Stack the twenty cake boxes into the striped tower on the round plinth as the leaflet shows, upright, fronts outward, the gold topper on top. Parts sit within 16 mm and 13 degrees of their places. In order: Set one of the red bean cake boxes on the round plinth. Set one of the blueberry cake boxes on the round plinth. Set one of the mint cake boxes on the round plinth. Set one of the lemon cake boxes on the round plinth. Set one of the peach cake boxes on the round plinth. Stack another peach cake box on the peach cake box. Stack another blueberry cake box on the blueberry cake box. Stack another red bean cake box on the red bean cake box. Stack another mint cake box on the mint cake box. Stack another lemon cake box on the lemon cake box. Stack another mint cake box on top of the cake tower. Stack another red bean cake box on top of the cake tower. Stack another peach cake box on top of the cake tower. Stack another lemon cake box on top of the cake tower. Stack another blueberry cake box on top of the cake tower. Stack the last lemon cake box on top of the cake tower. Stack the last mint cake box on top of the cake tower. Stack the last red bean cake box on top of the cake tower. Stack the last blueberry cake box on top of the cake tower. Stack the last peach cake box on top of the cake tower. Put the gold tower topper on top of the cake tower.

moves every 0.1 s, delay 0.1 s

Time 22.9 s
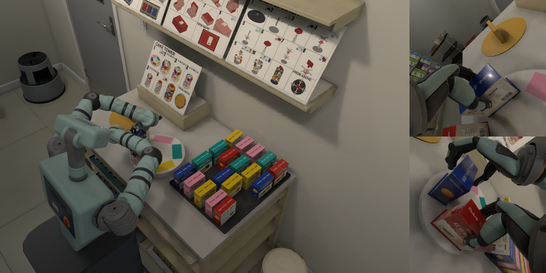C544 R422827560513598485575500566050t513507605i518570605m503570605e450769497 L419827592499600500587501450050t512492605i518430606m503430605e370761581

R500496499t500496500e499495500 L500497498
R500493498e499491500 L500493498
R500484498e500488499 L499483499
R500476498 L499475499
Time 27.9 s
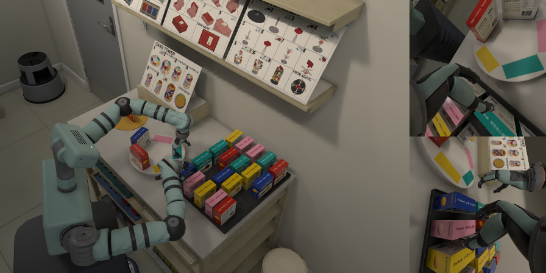C544 R487816512544590502496500600060t513503605i518576605m503576605e478778414 L482815555538587530565452558060t512497605i518425606m503425605e412754563

R523500488501474495500 L515499498491469496500
R524501488502475495500 L514499498490469496500
R523500488502476495500 L514499498490469497500e506514499
R520499490502479496500 L515498498489469499500e507520498
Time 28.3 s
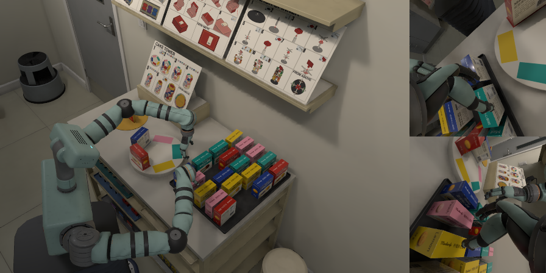C544 R498816508546587521458500591060t513503605i518576605m503576605e479782406 L489816554527590534526460588060t512497605i518425606m503425605e414758562

R518500491502481496500 L515499499488469500500e508522497
R515500493502484497500 L515499500488470500500e505521497
R510500494502488498500 L514499499487470500500e506520497
R506499496501492498500 L514499500487470501500e507517495
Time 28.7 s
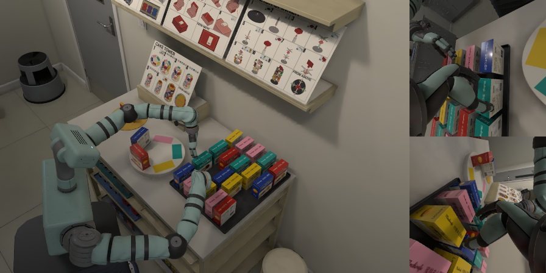C544 R506817505541584535436499577060t513503605i518576605m503576605e478786406 L495816554512596526481477595060t512497605i518425606m503425605e416766562

R503499497500496499500 L513499500487472501500e506515495
R501499498500498499500 L511500499488476501500e505514496
L509499499489480501500
L507499500492484501500
